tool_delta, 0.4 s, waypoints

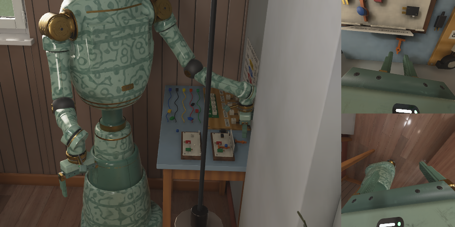R -310 910 1144, 0 100 0, -78 0 -62, 110. L 354 919 1558, 7 100 -2, 18 0 98, 28. Base. Camera 972, 1 47 88, 100 -2 0

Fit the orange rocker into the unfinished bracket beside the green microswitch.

R500500500 L506498543500500499500 B500500500
